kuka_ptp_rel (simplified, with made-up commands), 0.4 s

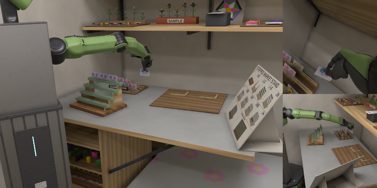R joints -42 96 42 18 129, 404 -819 144, 34 -12 -93, 67 -66 33, 0, tips 21 45 123, 22 58 126, 5 34 78, -9 33 67. Torso joints 614. Base. Camera -1280 52 559, 86 -42 -30, -45 -89 -3

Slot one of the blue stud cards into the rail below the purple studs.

PTP_REL {A1 -0.18, A2 0.27, A3 0.30, A4 -0.28, A5 0.36}
SET_base({forward -31.8, left -0.1, turn_left 0.99})
